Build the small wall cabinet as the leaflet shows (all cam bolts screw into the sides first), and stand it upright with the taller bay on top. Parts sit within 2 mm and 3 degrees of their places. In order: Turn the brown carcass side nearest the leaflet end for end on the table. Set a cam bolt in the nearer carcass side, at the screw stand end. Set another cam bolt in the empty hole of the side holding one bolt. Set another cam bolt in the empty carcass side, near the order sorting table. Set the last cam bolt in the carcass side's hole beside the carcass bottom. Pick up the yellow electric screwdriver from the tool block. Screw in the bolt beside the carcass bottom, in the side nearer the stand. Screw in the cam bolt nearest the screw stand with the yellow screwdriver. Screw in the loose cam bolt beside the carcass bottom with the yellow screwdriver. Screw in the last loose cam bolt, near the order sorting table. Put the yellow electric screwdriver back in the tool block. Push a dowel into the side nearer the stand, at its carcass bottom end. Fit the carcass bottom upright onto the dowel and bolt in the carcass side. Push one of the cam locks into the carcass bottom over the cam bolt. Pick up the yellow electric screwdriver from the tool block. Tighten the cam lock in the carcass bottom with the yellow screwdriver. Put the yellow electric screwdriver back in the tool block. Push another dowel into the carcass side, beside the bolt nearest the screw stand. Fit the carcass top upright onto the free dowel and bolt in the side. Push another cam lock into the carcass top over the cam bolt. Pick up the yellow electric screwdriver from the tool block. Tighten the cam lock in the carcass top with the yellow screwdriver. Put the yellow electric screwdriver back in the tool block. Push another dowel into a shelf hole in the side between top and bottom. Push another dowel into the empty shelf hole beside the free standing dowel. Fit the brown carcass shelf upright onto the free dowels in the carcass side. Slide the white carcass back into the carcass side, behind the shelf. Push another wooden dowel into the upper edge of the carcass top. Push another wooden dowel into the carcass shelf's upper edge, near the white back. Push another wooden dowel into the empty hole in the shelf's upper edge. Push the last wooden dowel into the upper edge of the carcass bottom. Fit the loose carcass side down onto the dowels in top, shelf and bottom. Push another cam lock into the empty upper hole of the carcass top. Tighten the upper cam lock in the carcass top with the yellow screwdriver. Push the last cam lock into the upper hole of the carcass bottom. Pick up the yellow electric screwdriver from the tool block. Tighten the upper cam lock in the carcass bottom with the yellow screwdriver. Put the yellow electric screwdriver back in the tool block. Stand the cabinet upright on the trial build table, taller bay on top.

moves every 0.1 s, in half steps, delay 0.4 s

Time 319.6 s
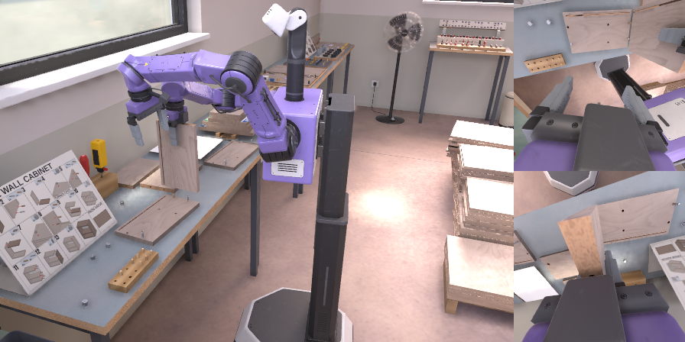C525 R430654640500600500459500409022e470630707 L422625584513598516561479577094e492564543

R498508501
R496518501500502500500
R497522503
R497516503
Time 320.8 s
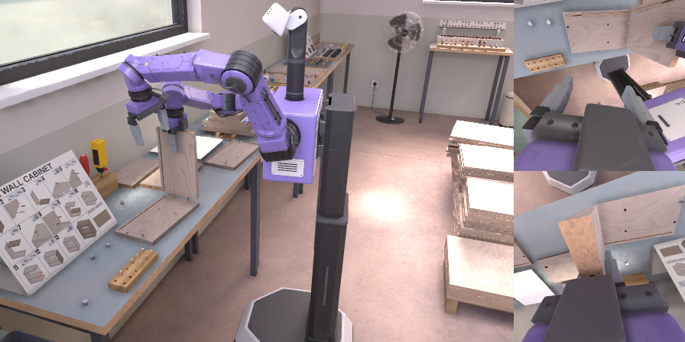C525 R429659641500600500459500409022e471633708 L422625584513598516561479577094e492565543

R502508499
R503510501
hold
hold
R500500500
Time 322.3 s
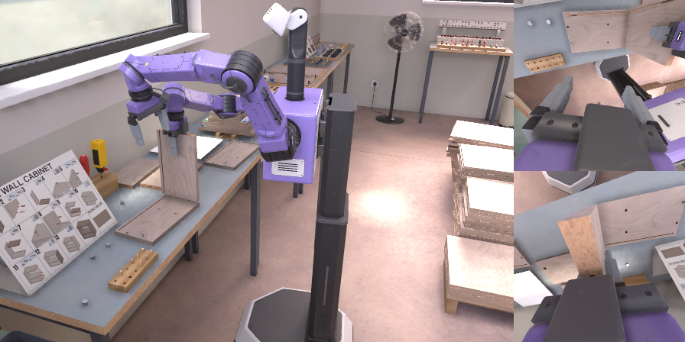C525 R429662641499600500459500409022e471635708 L422625584513598516561479577094e492565543

R498522501
hold
hold
hold
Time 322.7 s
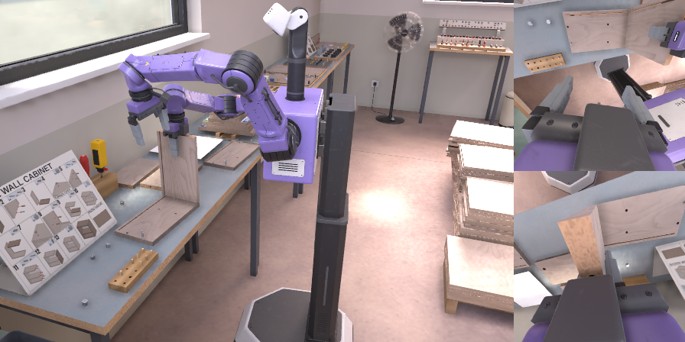C525 R429664641499600500459500409022e471636708 L423625584513598516561479577094e492565543

R498522501
R498526501
R498530501
R499530503
R498530501
hold
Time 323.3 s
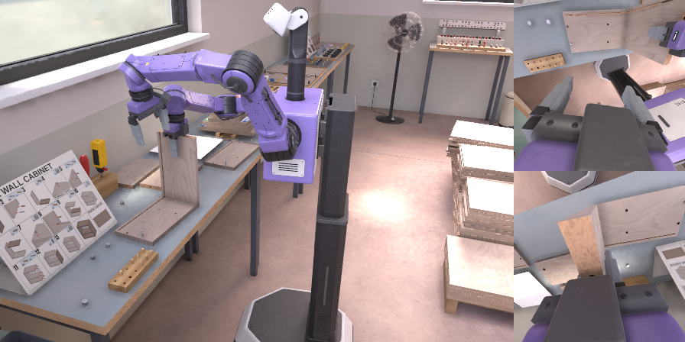C525 R429664641499600500459500409022e471637708 L423625584513598516561479577094e492565543

R498526501
hold
hold
R498528501
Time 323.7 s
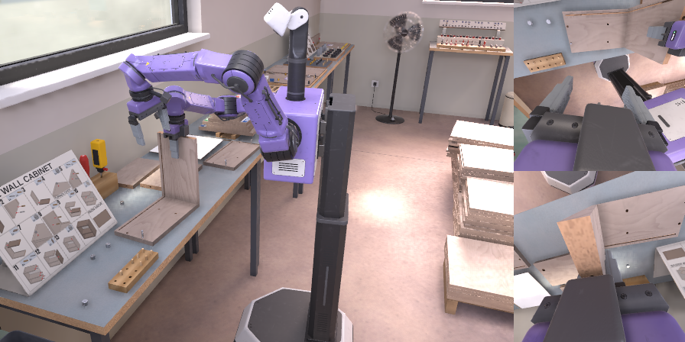C525 R429665641499600500459500409023e471638708 L423625584513598516561479577094e492565543

R498532501
R498534501
R498538501
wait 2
R500520500
R500506500500500500520
R502504499
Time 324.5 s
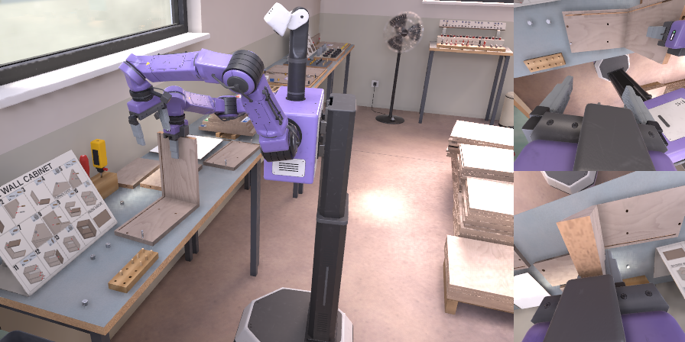C525 R429665641499600500459500409023e471638708 L423624584513598516561479577094e492565543

hold
hold
hold
R500502500
hold
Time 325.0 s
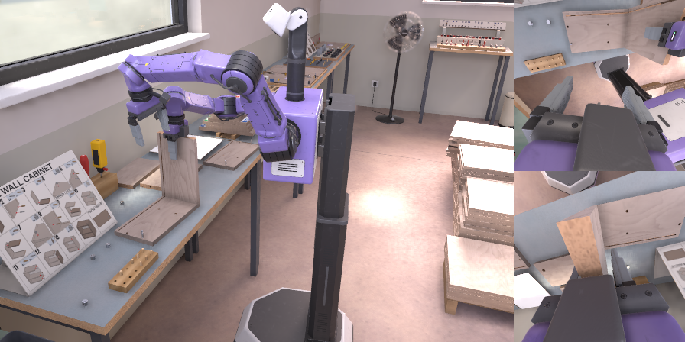C525 R429665640500600500459500409042e471638708 L422625584513598516561479577094e492565543

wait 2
R500468500
R500432500
R500396500
R503386501e497406497
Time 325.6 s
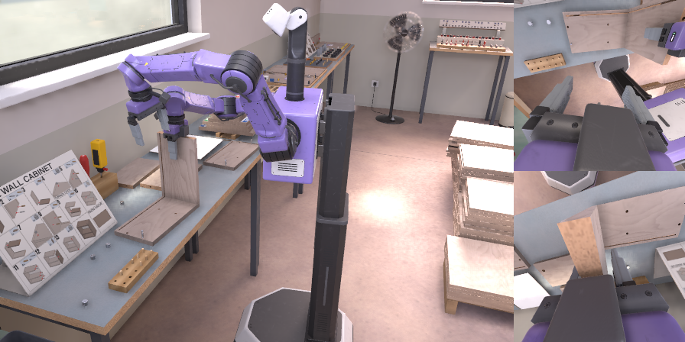C525 R430665640500600500459500409043e471638708 L422625584513598516561479577094e492565544

R503394501e501408497
R502414499e506418498
R502448499e506446498
Re501474497
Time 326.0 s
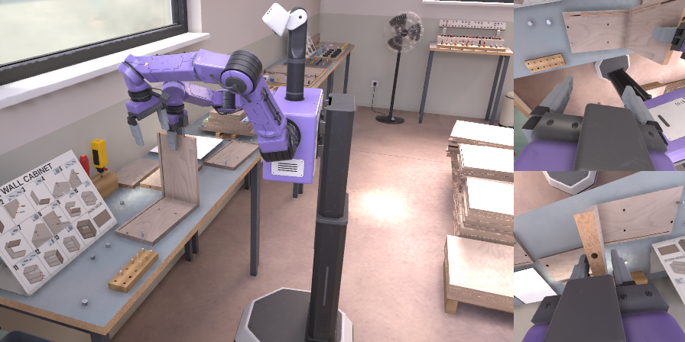C525 R429654641499600500459500409043e470631708 L422625584513598516561479577094e492565543

R500494500
hold
hold
hold
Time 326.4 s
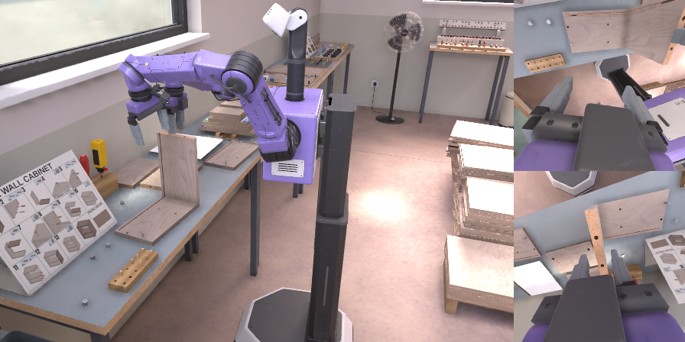C525 R430640640499600500459500409043e471616707 L422625584513598516561479577094e492565544

hold
R500496500 L500496500
R500486500e501484502 L500484500e500488500
R500468500e501466502 L500466500e500470500
R501448502e500450500 L501448502e501452502
R503436501e502440499 L503436501e501444504
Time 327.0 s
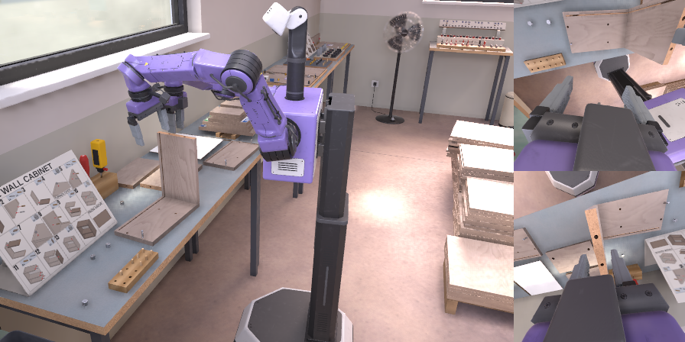C525 R430639640499600500459500409043e471615707 L422625584513598516561479577094e492564543

R503436501e502440499 L503436501e501444504
R500442500e500444500 L500442500e501448502
R500450500e500450500 L500450500e500450500
R499454498e500452500 L500454500e499450498
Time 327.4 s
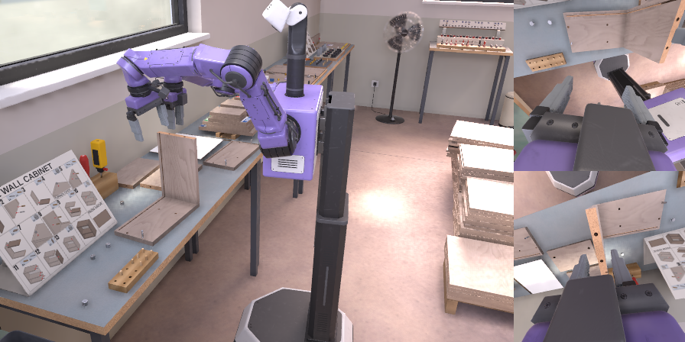C525 R430635640499600500459500409043e471611707 L422620584513598516561479577094e492560544

R500456500e499454503 L500456500e499450498
R500464500e499460503 L500462500e497452497
R501478502
hold
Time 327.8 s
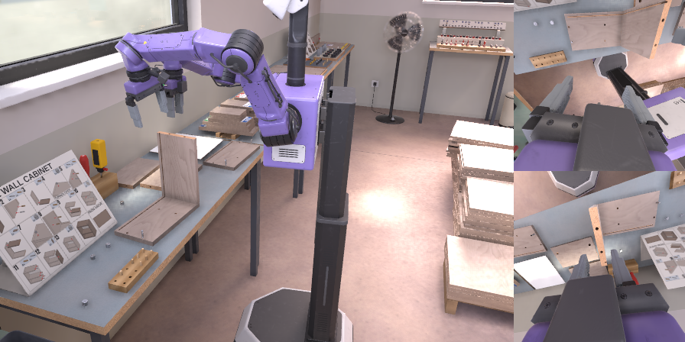C525 R430623641499600500459500409043e471598707 L422608584513598516561479577094e493549544

hold
hold
hold
hold
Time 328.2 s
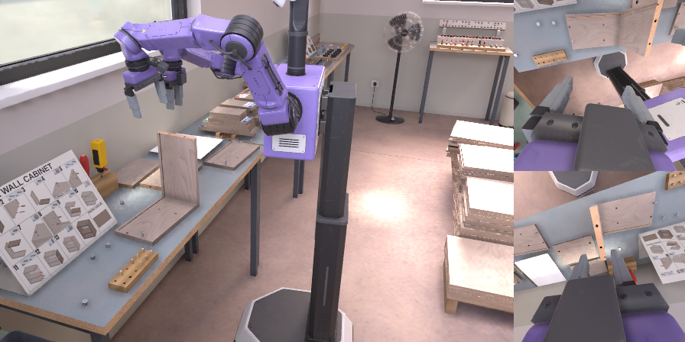C525 R430617641499600500459500409043e471593707 L422602584513598516561479577094e492543544

R502498499 B501500500
B509500500
B522500500
B533500500
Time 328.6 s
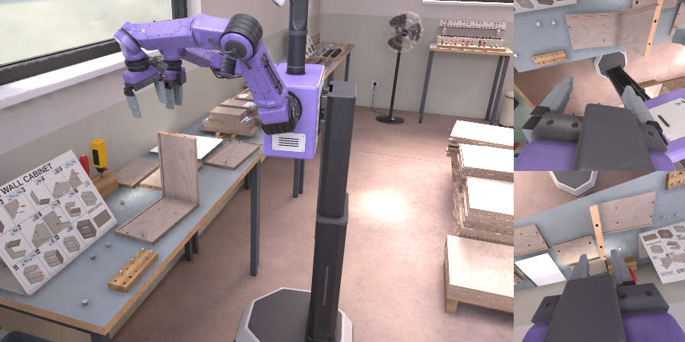C525 R430617641499600500459500409043e471593707 L422603584513598516561479577094e492543543

B532500500
B520500500
B507500506
B500500520
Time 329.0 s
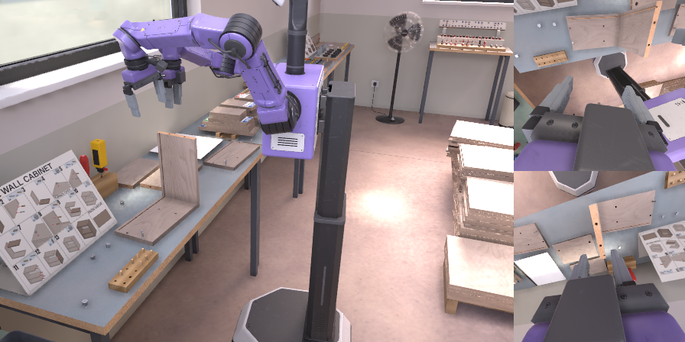C525 R428616641499600500459500409043e467593708 L420602585513598516561479577094e489542544

L531488492 B498500538
R518494492501498502500 B498500554
R498500492 B499500564
L484508497 B501500569
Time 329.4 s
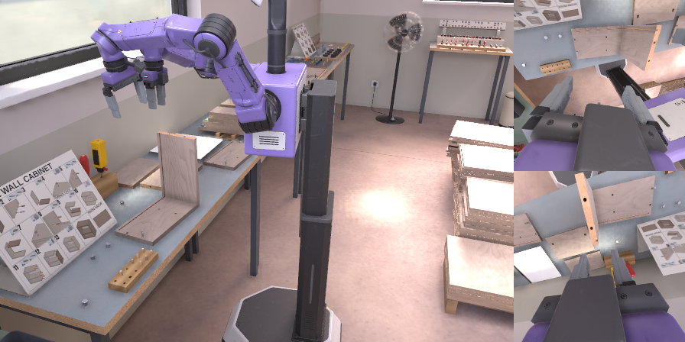C525 R413619643501600500459500409043e458593709 L406604587515598516560478577094e480543546

R485506500 B501500568
B501500561
B500500549
L509496503 B500500534
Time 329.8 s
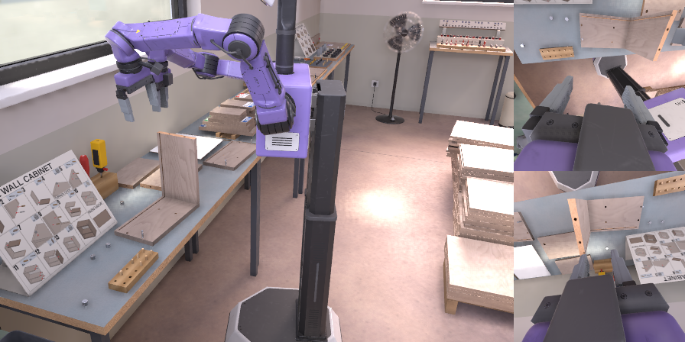C525 R419616626499600500473500404043e449593698 L420602569510598518549479584094e493542539

B499500516
R492502507 L490502507
hold
hold
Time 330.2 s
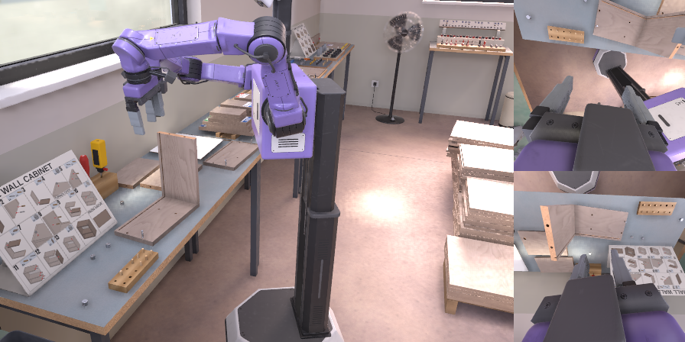C525 R420617605500600500490500401043e438593681 L431603549508598520534479592094e510543533

hold
hold
hold
hold
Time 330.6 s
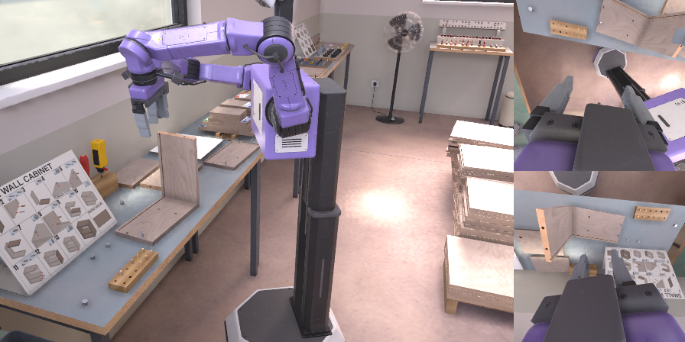C525 R420617603500600500493500400043e437593679 L432603547507598520531479593094e513542532

hold
hold
hold
hold
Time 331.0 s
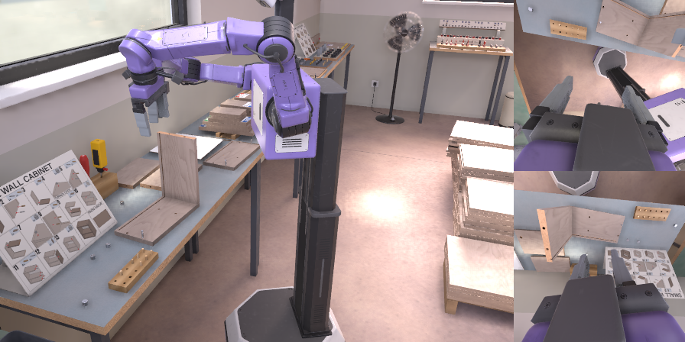C525 R421617602499600500493500400043e437593679 L433602547507598520531479593094e513542532

R487526511495514497481
R471554522491532492500
R452588534486550490500
R442604541483560486500
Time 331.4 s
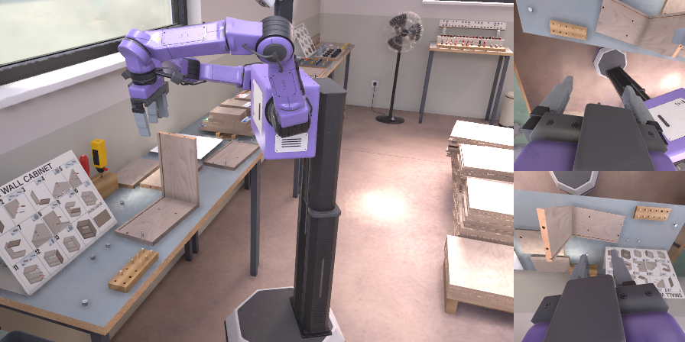C525 R421617602499600500493500400043e437593679 L433602547507598520531479593094e513542532

R435616546481566487500
R435620546481570485500
R435620546481570485500
R433620546481570485500
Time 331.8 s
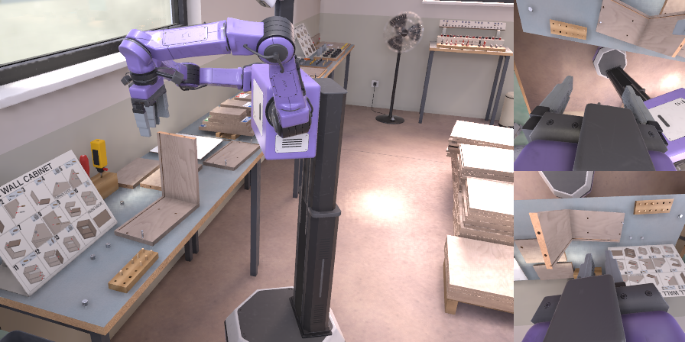C525 R417625605502600495478496403024e436601683 L433602547507598520531479593094e513542532

R431620547479570488500
R431620547481570487500e542586539
R431620547481570487500e535562544
R429618548481570485500e530540547
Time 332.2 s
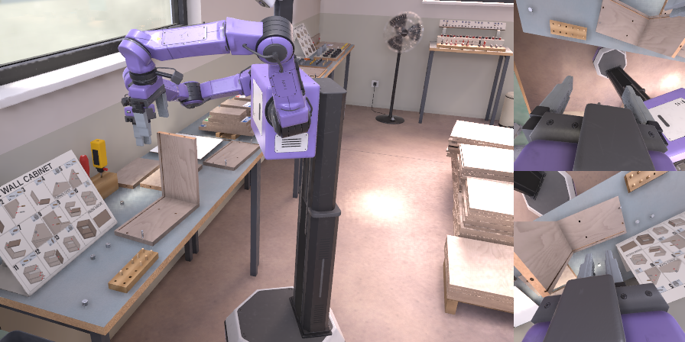C525 R406645613507598482440489421024e438622692 L433602547507598520531479593094e513542532

R429618548479570486500e525528545
R428618546479570486500e523520539
R432612544479568488500e516514531
R435604541482562489500e510510520
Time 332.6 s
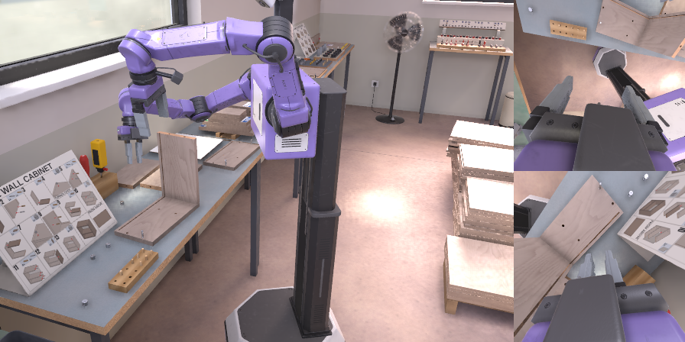C525 R392669622504594466409489459024e446639701 L433603547507598520531479593094e513543532

R448584533485552492500e507508510
R458562526489538493500
R475534514493522498500
R489514506497510499500
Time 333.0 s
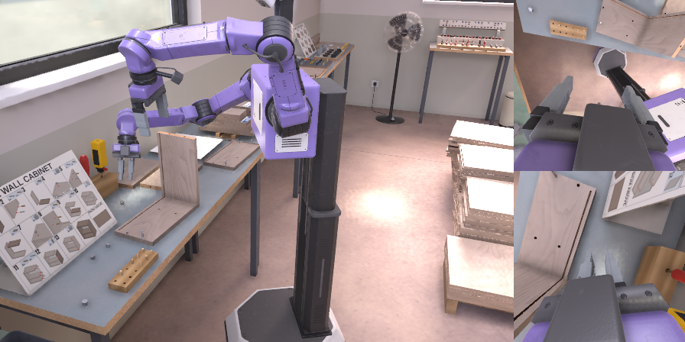C525 R381687629497590456400494496024e448642705 L433602547507598520531479593094e513542532

hold
hold
R500500500
R500502500
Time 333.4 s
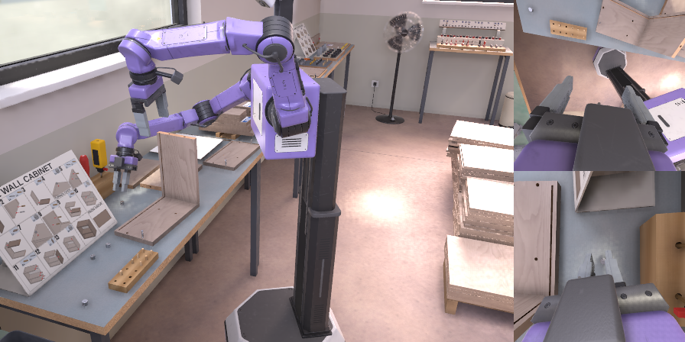C525 R373700634489587451402500522024e449643706 L433602547507598520531479593094e513542532

R500518500500494500500
R500534500500490500500
R500546500500488500500
R500546500500490500500
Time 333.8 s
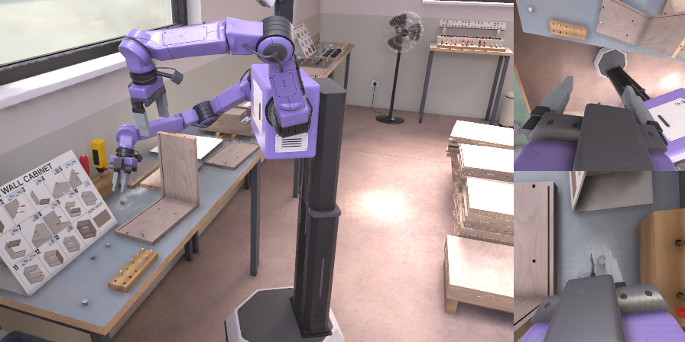C525 R373700634489587452403500523024e449644706 L433602547507598520531479593094e513542532

R502540499
R502534499
R502522499
hold
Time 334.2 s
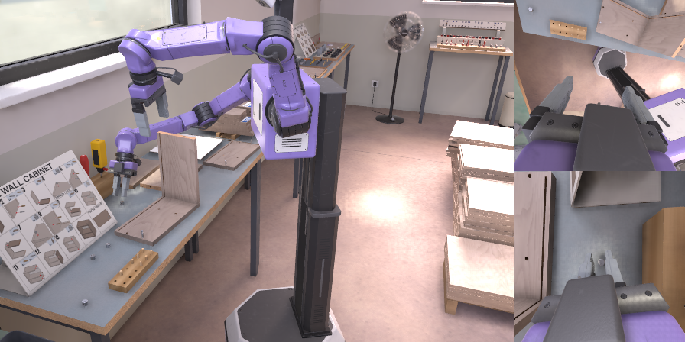C525 R373706634491587451402500518024e449644703 L433602547507598520531479593094e513542532

hold
R500500500501500502477
hold
hold
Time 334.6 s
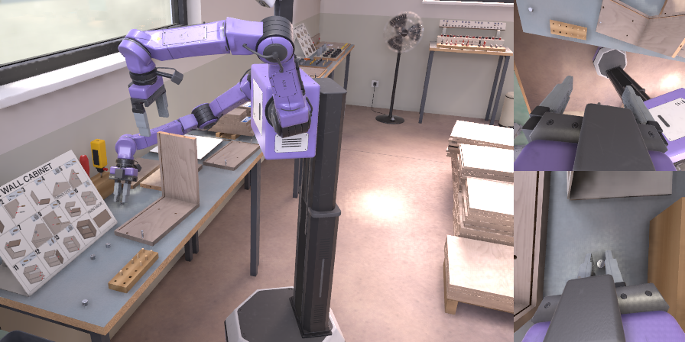C525 R373711634492587451401500516024e449645700 L433602547507598520531479593094e513542532

hold
hold
hold
hold
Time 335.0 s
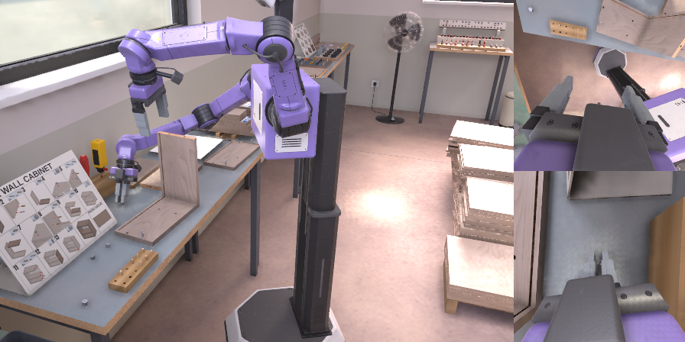C525 R373711634492587451401500516013e450645700 L433602547507598520531479593094e513542532

hold
R498498501
R496498501
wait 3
R503468501 L495530516499506503460
R506436511499496503500 L488564535499514504460
R516418543504480518500 L480604555499522509460
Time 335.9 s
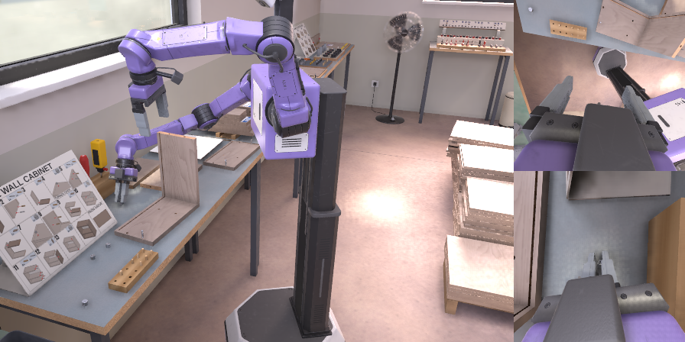C525 R373711634492587451401499516013e449645700 L433602547507598520531479593094e513542532

R526430582510464532500 L475624567499526511460
R538450608514450546500 L471636574499530511464
R541466615516444551500 L470638579499530511500e428530504
R544480612517442553500e564468624 L470640577498532513500e421534508
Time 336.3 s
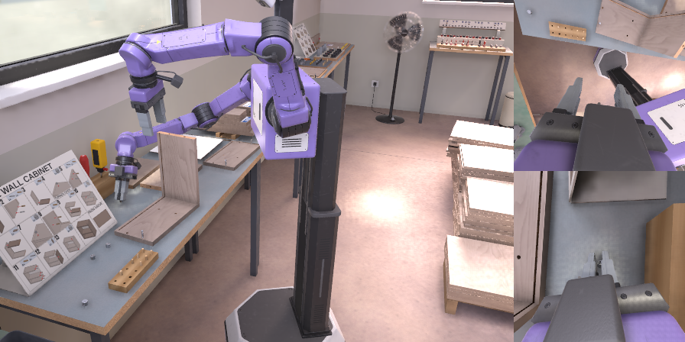C525 R373705635491587451401498515013e450644707 L432609550507598519536480591040e510543532

R543488604517442553500e570462614 L472640576498530513500
R547490594517442553500 L471642574500532513500
R549492583517442553500 L472642576500530513500
R552494572517442555500e570444581 L470642577500530515500
